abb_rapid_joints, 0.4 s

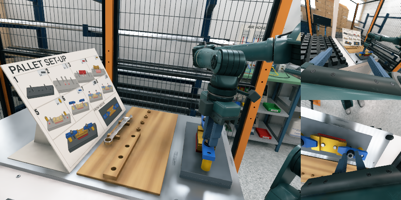R joints 65 59 -69 122 -102 96 -106, 376 -233 99, 0 -1 -100, 23 97 -1, 24. L joints 18 35 22 103 -66 89 -47, 439 278 287, 31 -95 -7, -95 -31 3, 110. Torso joints 475. Base. Camera 751 78 376, -46 -81 -37, -88 46 8
T_ROB_R: MoveAbsJ [64.6,58.5,-69.4,122.5,-102.2,95.9,-105.8], vmax, fine, tool0;
T_ROB_R: g_MoveTo 24.2;
T_ROB_L: MoveAbsJ [17.8,34.6,22.2,103.3,-65.7,88.8,-47.3], vmax, fine, tool0;
T_ROB_L: g_MoveTo 110.0;
Set_torso [475.2];
Set_base [0.0,0.0,0.0];

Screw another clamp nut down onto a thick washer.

T_ROB_R: MoveAbsJ [65.7,58.5,-70.8,122.3,-101.8,95.5,-139.3], vmax, fine, tool0;
T_ROB_R: g_MoveTo 12.2;
